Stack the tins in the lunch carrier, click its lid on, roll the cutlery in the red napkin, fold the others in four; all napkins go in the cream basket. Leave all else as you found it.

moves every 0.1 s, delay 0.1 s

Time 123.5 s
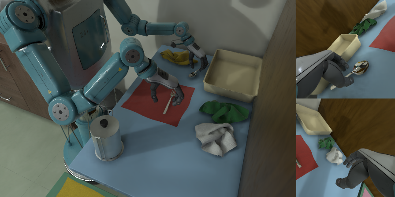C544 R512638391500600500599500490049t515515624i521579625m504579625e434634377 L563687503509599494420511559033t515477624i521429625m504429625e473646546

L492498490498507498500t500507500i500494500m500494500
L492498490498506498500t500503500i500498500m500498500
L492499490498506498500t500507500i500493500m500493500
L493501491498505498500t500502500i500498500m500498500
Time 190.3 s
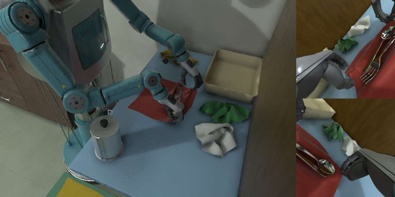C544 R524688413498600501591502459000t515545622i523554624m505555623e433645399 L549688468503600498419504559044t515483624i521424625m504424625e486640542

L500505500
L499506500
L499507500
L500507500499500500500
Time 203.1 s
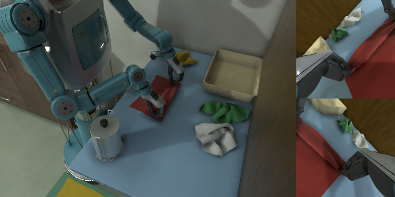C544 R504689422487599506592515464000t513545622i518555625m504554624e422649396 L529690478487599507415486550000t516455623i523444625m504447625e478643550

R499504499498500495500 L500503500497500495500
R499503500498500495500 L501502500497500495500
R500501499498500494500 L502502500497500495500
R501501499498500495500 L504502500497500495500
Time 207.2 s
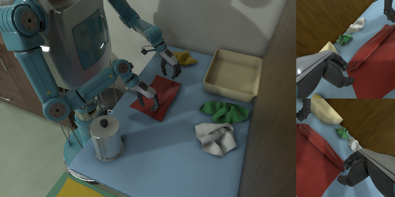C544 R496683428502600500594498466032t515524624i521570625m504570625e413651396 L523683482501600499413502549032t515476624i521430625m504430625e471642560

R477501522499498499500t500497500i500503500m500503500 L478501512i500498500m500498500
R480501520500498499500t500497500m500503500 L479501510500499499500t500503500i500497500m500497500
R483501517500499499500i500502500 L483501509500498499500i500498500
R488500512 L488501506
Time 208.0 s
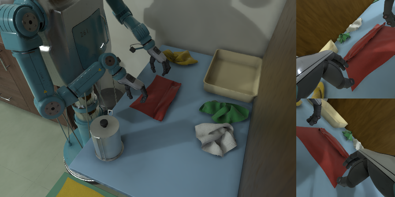C544 R484683440504600499595496469039t515520624i521574625m504574625e405653400 L511683488504600498412504547039t515480624i521426625m504426625e460641569

hold
R500501499500501500500 L500501500
R501504499500502500500 L502504500
R502507499500504500500 L504508499
R502511499500507500500 L505511499499500500500
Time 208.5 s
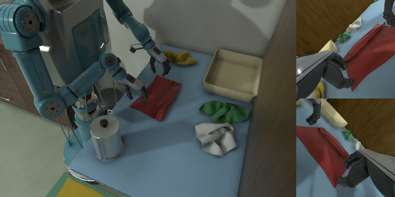C544 R484684439504600499595496468039t515520624i521574625m504574625e405653401 L512684488504600498412504547039t515480624i521426625m504426625e460641569

R502514499500508500500 L506513499
R502513499500505500500 L504513500
R501511500 L502511499
R500508500 L500508499
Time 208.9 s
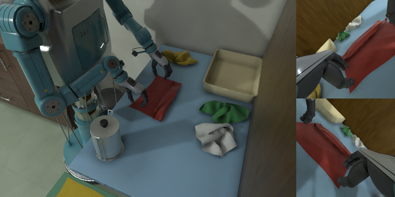C544 R485690439504600498591496459039t515520624i521574625m504574625e404654404 L514690488504600498412505547039t515480624i521426625m504426625e460642567

R499505500 L500506500
hold
R500501500 L500501500
hold
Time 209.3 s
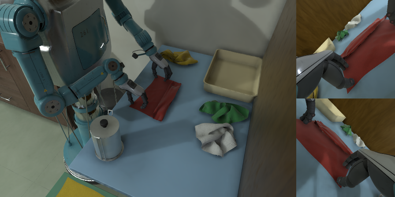C544 R485692439504600498591496459039t515520624i521574625m504574625e404654404 L514692488504600497412505547039t515480624i521426625m504426625e459642567

hold
R500500500
R500501500 L500501500
R500502500 L500502500
R500503500 L500503500
R500503500t500502500i500498500m500498500 L500504500t500498500i500502500m500502500
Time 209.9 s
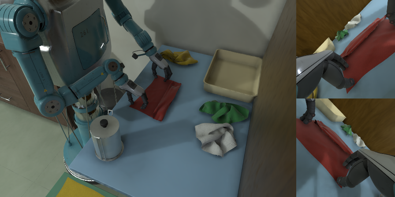C544 R485692439504600498591496459039t515520624i521574625m504574625e404654404 L514692488504600497412505547039t515480624i521426625m504426625e459642567

R500503500t501505500i500497500 L500504501t501495500
Rt501511499i500493499m500496499 Lt501489498i500506499m500503499
Rt502519496i500488497m500494498 L501503501t502481496i500510498m500506498
Rt502523494i499485496m500492498 Lt502476493i500515496m500508497
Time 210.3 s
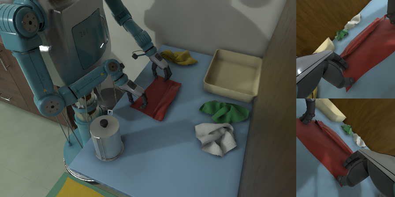C544 R485693439504600499591496459024t515529623i521567624m504570624e404654404 L514693488504600498412504547025t515471623i521432624m504429624e459642567

R500502499t500494501i500503501m500500501 L500501500500500500500t502483495m500507498
Rt499488504i500506503m500501502 L500500499t499512504i500495502m500499502
R500501500t499490503i501506502m500502501 L500501499t499513505i500493503m500497502
R500503500t500501501i500497500m500499500 L500503500t499506503i500497502m500499501
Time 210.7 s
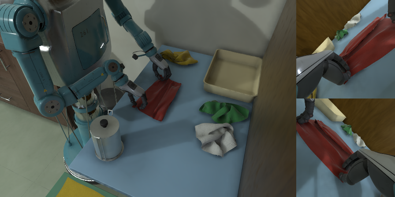C544 R485693439504600498591496459022t516531623i521567625m504568625e403654404 L514693488504600498412504547012t516463622i521438624m504434624e459642567

R499504500t500494501i500501500m500499500 L499505501t500498500i500504500m500502500
Rt500492501 Lt500499501i500503500
R500503500t500490501m500501500 L500504501t500502501
Rt500494502i500501500 L501503501i500499500
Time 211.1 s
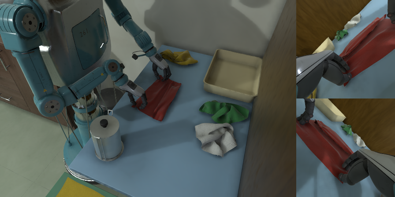C544 R485693439504600499591496459024t515529623i521568625m504568625e404654404 L514693488504600497412505547012t516464623i521438625m504435625e459642567

R499503500t500503500i500496499m500498499 Lt500504501i500498500
Rt501512498i500490498m500495499 Lt500507502i500497501m500499501
R499503499t502520494i500486496m500493498 L500503500t499508502i500497501
R500502499t502515496i500491498 Lt499506502i500499501m500501501
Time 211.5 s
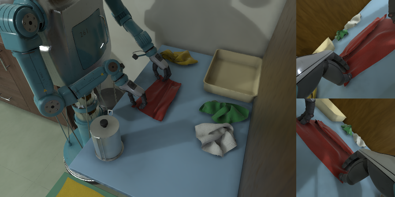C544 R485693439504600499591496459014t516535623i521562624m504565624e404654404 L514693488504600497412505547015t516465623i521436625m504434625e459642567

Rt501514495i499491497m500494498 L499503501t499501501i500502500m500501500
R500501501t500505499i499496499m500497500 Lt500496500i500505499m500503499
Rt500501500i500498500
R500502500t500498501i500499500m500501501 Lt500499500
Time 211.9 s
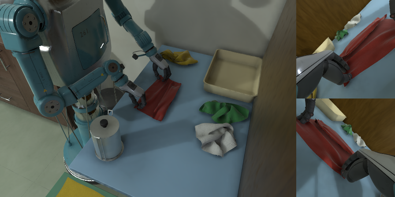C544 R485693439504600498591496459000t516544620i520557623m504559623e403654404 L514693488504600497412505547012t516464623i521438625m504436625e459643567

R500503500t500496502i500500501m500501501 Lt499508501i500497500m500499500
Rt499495502i500501501 Lt499510502i500496501
R500500500500500500500 L500500500t499511502
Lt499511502
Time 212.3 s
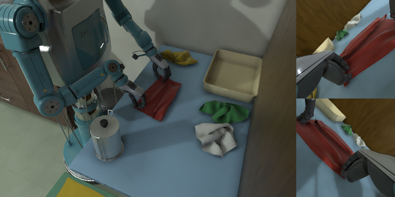C544 R485693439504600498591495459002t516541622i520557624m504560624e403654404 L514693488504600497412504547017t515468624i521436625m504436625e459643567

Rm500500501 Lt500509501
hold
hold
Rt500497501 Lt500503501
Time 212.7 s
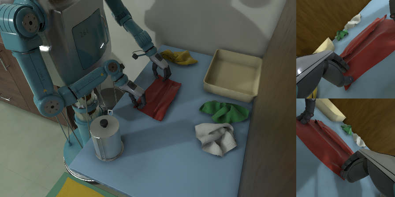C544 R485693439504600498591495459004t515540622i521558624m504560624e403654404 L514692488504600497412505547023t515474624i521436626m504436625e459643567

Rt500500501i500499500 Lt500498501i500504500m500502501
R501499500500500501500t501507498i500494498m500497499 L500500500t500495500i500506500m500504500
R501497499t502516494i500488496m500494498 L501498500500500501500t500493500i500506500m500505501
R503493499501500501500t502518492i500487495m500493497 L503495500501500501500t500493500i500506500m500505500
R503491499501500502500t502517492m500494498 L503492500501500502500t500494500i500506500m500505500
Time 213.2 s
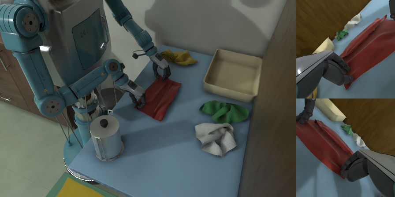C544 R486692439503600499591497459000t516544622i521555624m504555623e404654404 L514691487503600498412503547012t515468625i521442626m504440626e460642567

R503490499501500502500 L502491499501500502500t500494500i500506500m500506500
R503490499501500502500t502516493i498488495 L503491499501500502500t500494500i500507500m500506500
R502492499m501496499 L502493499t500494500i500507499m500506500
R501494499500500501500t503517493i498487495 L502495499t500494500
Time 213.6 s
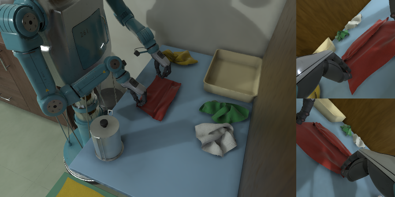C544 R487688438500600500591500459000t515545621i521555624m504554623e406654404 L515688487500600499412500547000t515461625i521449626m504447626e463642566

R501497500 L501497500t501491497i499505498m500504498
Rt503517492i499486494m500495498 Lt501493498i499503499m500502499
Lt501496498i500501499
Rt503518492i499486494m500494498 Lt501496499i500503499
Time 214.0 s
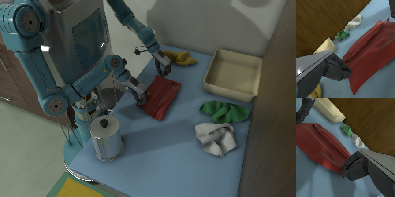C544 R487687438500600500591500459000t515545622i522554624m504555624e407654405 L516687487500600499412500547000t515459625i521449626m504450625e463642566

Lt501497499i500503499
Ri498486494 Lt501496499
Rm501494497 Li500501500
Ri498485494
Rm500493497 Lt501496499
Rt503519491
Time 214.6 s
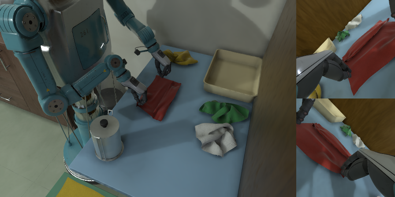C544 R487687438500600500591500459000t515545622i522554625m505554624e407654405 L515687487500600499412500547000t515459625i522449626m504450625e463642566

hold
hold
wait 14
Lt501498499i499501499m500499500
Lt501507500i500492501m500490501
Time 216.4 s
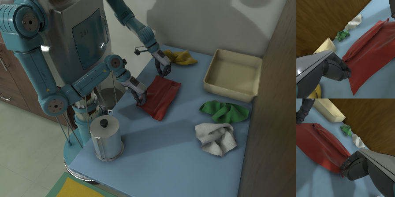C544 R487687438500600500591500459000t515545622i523553625m504553624e407654405 L515687487500600499412500547000t515459625i522449626m504450625e463642566

Lt500517500i500482500m499479502
Lt500521500i501479500m500478500
Li500483499
Lm501493499
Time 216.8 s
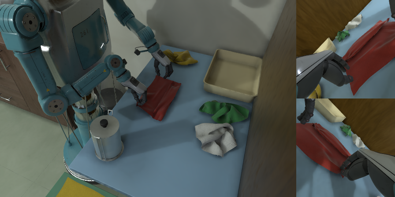C544 R487687438500600500591500459000t515545622i523553625m504553624e407654405 L516687487500600499412500547029t515475625i522432626m503430626e463642566

hold
hold
hold
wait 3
L500502500
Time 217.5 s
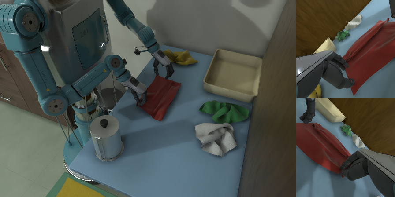C544 R487687438500600500591500459000t515545622i523553625m504553624e407654405 L516687487500600499412500547040t515481624i521426625m504426625e463642566

L499505500
L499508499500500499500
L499509499500500498500
L498508500
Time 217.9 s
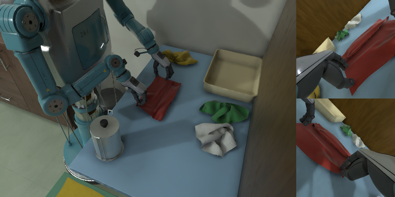C544 R487687438500600500591500459000t515545622i523553625m504553624e407654405 L515689487501600499412501547040t515481624i521426625m504426625e462642566

L499507500500500499500
hold
L500501500
hold
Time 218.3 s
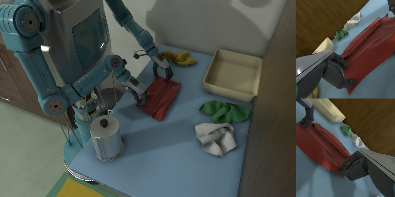C544 R487687438500600500591500459000t515545622i523553625m504553624e407654405 L515692487502600499412502547040t515481624i521426625m504426625e461643565

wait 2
L500501500
L500502500
L500503500
L500503500t500498500i500502500m500502500
L500503500t501495500m500501500
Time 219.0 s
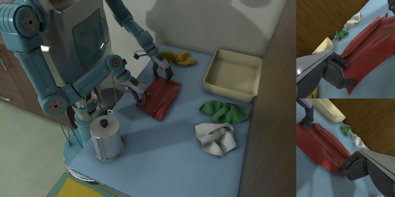C544 R487687438500600500591500459000t515545622i523553625m504553624e407654405 L515693487502600499412502547039t514481624i521427625m504427625e461643565

Lt501497500m500502500
Lt501496500i500502500
Lt501487498i499508499m500505499
Lt502477494i499514497m500507498
Lt503475492i499516495m500509497
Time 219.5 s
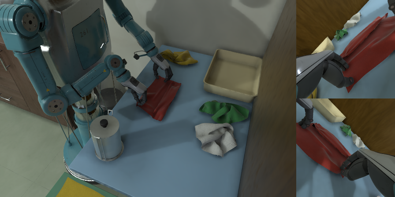C544 R487687438500600500591500459000t515545622i523553625m504553624e407654405 L515693487502600499412502548027t515473624i521432625m504430625e461643565

L500502500t502482494i500512497m500508498
L500501500t500496500i500503500m500504500
L500502500t499506503i500498502m500501501
L500503500t499507504i500498502
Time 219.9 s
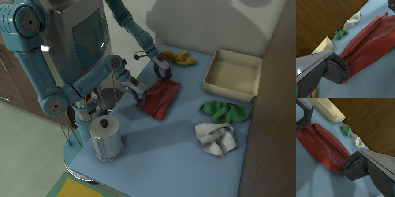C544 R487687438500600500591500459000t515545622i523553625m504553624e407654405 L515693487502600499412502547000t517455619i520443622m504438623e461643565

Lt499507503i500497502m500500502
L499504500t499506503
L499504501
L499504501i501497501
L499504501t499507502i501496501m500498501
L499503501t499510502i501494501m500496501
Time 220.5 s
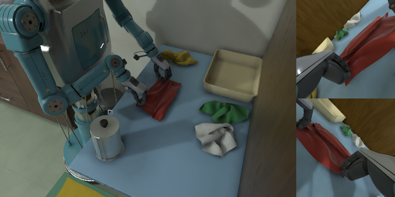C544 R487687438500600500591500459000t515545622i523553625m504553624e407654405 L515693487503600499412503547005t516460622i521442624m504440624e460643565

Lt499512502i500492501m500494501
Lt500511502
L499503501t500511502i500495501m500496501
Lt500509502i500500501m500499501
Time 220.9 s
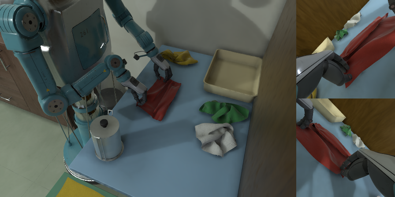C544 R487687438500600500591500459000t515545622i523553625m504553624e407654405 L515693487503600499412503547018t515467623i521434625m504434625e461643565

L499503501500500500500t500505501i500499500m500499500
Lt500496500i500503499m500502499
Lt501490498i500506498m500504499
L499503501t501486496i500509497m500505498
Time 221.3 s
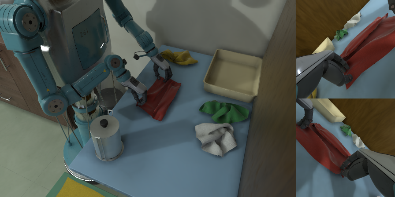C544 R487687438500600500591500459000t515545622i523553625m504553624e407654405 L515693487503600499412503547018t515468623i521435625m504435625e460643565

L500502501t502481493i499512496m500507498
Lt502483493i499511497m500506498
L500501500m500505499
L500502500t502488495i500509497
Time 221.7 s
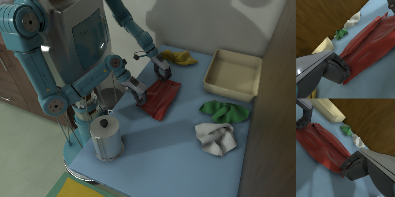C544 R487687438500600500591500459000t515545622i523553625m504553624e407654405 L515693487503600499412503547000t516455620i520442623m504442623e460643565

L500503500i500510496m500503499
Lt501490496i500508497m500502500
Lt501493498i500507498m500501501
Lt501491497i499508498
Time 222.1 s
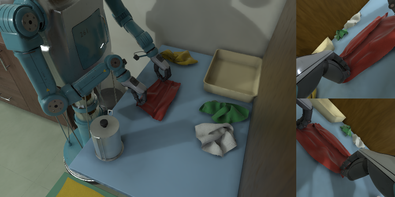C544 R487687438500600500591500459000t515545622i523553625m504553624e407654405 L515693487503600499412503547000t516455621i521443623m504445623e460643565

Lt501489496i499510497m500502500
Lt501486494i499511496m500503499
Lt502484493i499512495
Li499513495m500503499
Lt502484493
L500503501m500504499
Lt502483493i500514495
L500503501
Lm501504498
Lt502482492i500515494
Lm501505498
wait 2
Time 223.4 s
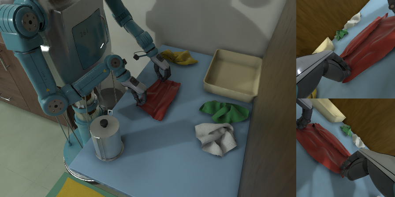C544 R487687438500600500591500459000t515545622i523553625m504553624e407654405 L515693487503600499412503547000t516455622i522443625m505447624e460643565

hold
Li498515494
L500500500500500500500
L500499500
L501498500501500501500t502481491
L501495500501500502500i499516494
L501491500501500502500
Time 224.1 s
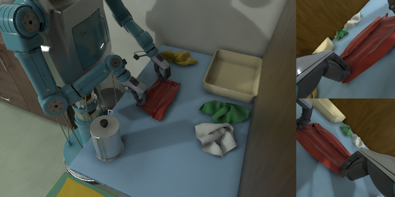C544 R487687438500600500591500459000t515545622i523553625m504553624e407654405 L515693487503600499412503547000t516455622i521443625m505447624e460643565

L502489500
L502490500501499501500m500505498
L502492500
L501494499500500501500
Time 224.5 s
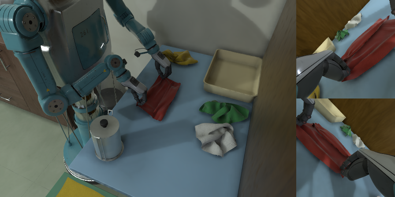C544 R487687438500600500591500459000t515545622i523553625m504553624e407654405 L516689487501600500412500547000t516452621i520445625m505446624e463643565

hold
L500499500
hold
hold
R501499499 L501499500500500501500
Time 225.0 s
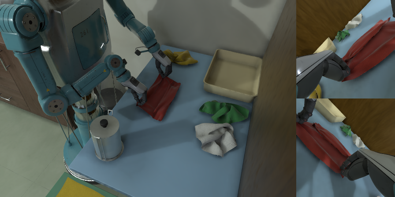C544 R487687438500600500591500459000t515545622i523553625m504553624e407654405 L516687487500600500412500547000t516452621i520445625m504447624e464643565

R502497498500500501500 L502499499
R505495497 L504497498501500501500
R507492497501499501500 L505495497501500501500
R509490495501498502500 L506494496501500502500
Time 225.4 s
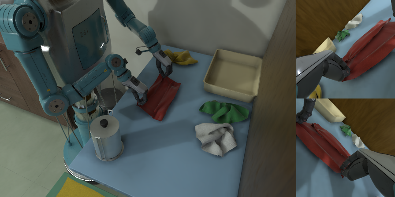C544 R488685438499600500591501459000t515545622i523553625m504553624e409654405 L517686486498600501412498547000t516452621i520445625m504447624e466643563

R510489494501498502500 L507494496
R511490494501499502500 L508494496501500502500
R511491494501499503500 L508494496501501502500
R512493494501500503500 L509495495501501502500
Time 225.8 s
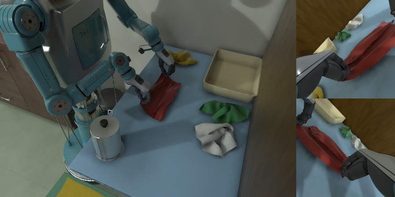C544 R492681435496600502592505461000t515545622i523553625m504553624e414653404 L520683485495600502412495547000t516452621i520445625m504447624e470642560

R513494493501500503500 L509496495501500503500
R514495492501500503500 L508497495502500503500
R514496492502500503500 L509497495502500503500
R514495492502500503500 L509497495502500503500
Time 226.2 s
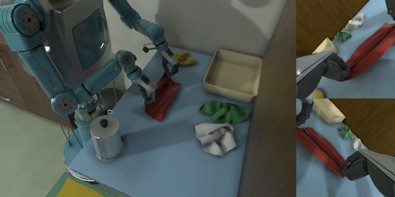C544 R497679433491600503592509462000t515545622i523553625m504553624e419651404 L523682483492600504412491547000t516452621i520445625m504447624e473642557

R513496493501500503500e515494496 L509498495501500503500
R514497492501500502500e517492490 L509498495501500503500
R514498492501500503500e518490486 L510498495502500503500
R514500492501500503500e518489485 L509500495502500503500
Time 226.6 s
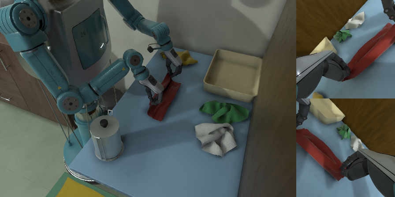C544 R504677429487599505591514462000t515545622i523553625m504553624e428648400 L527681481487599507413485547000t516452621i520445625m504447624e479642551

R514502492502500503500e516489487 L509501495502500503500
R513504492502500503500e513491492 L509502495501500502500
R513505493501500503500 L509502494501500503500
R513506493501500503500i496485493 L509503494502500503500
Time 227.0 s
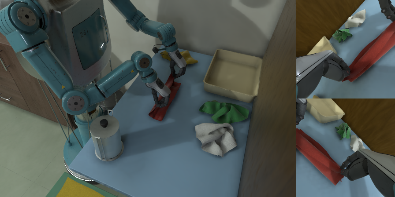C544 R509678426482598507591519462000t515545622i523553625m504553624e433644397 L531681479483598509414481547000t516452621i520445625m504447624e481641548

R513507493502500503500 L510503495502500503500
R514506493502500503500 L509504495502500503500
R513507493501500503500 L509504495502500503500
R512508493501500503500 L509505495501500503500
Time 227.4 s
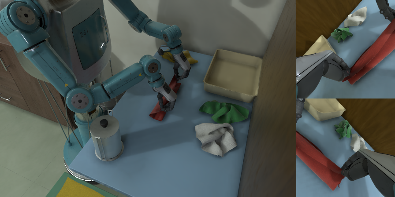C544 R514680423477597510590525463000t513545622i519554625m503553624e437642398 L535682476478597512415475546000t516452621i520445625m504447624e485640543

R510510494501500503500 L509506495501500503500
R510511494501500503500 L509508495502500503500
R509512494501500503500 L508509496502500503500
R509511495502500503500 L508508496502500503500
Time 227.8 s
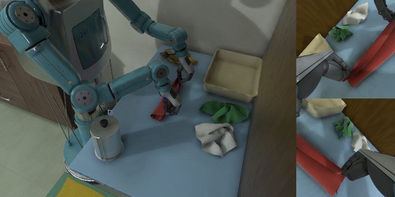C544 R519685421473596511588530463000t513545622i519554625m503554624e442639399 L538685474473595514416470545000t516452621i520445625m504447624e488639537

R507509497502500503500 L506506497
R505506497 L505504498501500501500m500506497
R503504498500500501500 L503503499
R502502499
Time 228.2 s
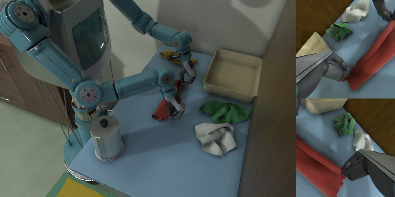C544 R522688419469594513587534464000t513545622i519554625m503554624e445637400 L541688473470594516417466545000t516452621i520445625m504447624e490638533

hold
L500500500
hold
hold
R500501499 L501501500500500501500
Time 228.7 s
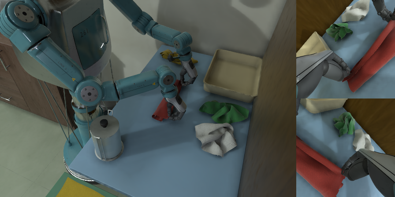C544 R522689419468594513587534464000t513545622i519554625m503554624e446636400 L541688473470594516417466545000t516452621i520445625m504447624e490638533

R500502499 L502502499
R501503499 L503503498
R502503499 L504503498
R502502498 L504504499
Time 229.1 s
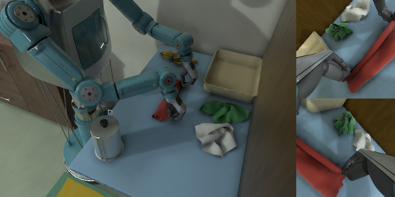C544 R522690418468594513587535464000t513545622i519554625m503554624e446636401 L542689472469594516418465545000t516452621i520445625m504447624e491637531

R502503498500499499500 L504504499
L503503499
R500502499 L502502499
L501501500500499500500
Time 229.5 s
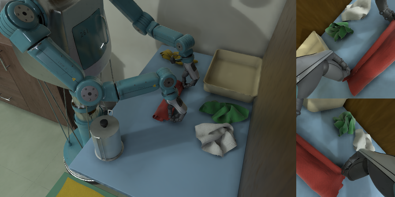C544 R523691418469594513587534465000t513545622i519554625m503554624e446636400 L544691472469594516418465545000t516452621i520445625m504447624e491637530

hold
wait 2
L500501500
hold
hold
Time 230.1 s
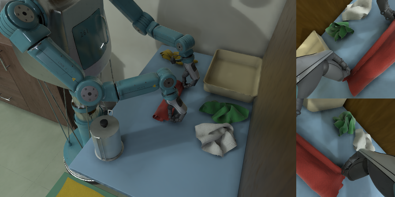C544 R523691418469594513587534465000t513545622i519554625m503554624e446636400 L544691472469594516417465544000t516452621i520445625m504447624e491637530

hold
Rt504511495i501490495m501498498 Lt502491496i500509496m501502499
Rt503496500i502501499m501505500 Lt500506501i500499499m500495500
Rt502486502i502508500m501509501 Lt499517503i500492501m500490502
Rt502484503i501509501m500509501 Lt499519503m500489501
Rt501486502i501508501 Li500493501m500493501
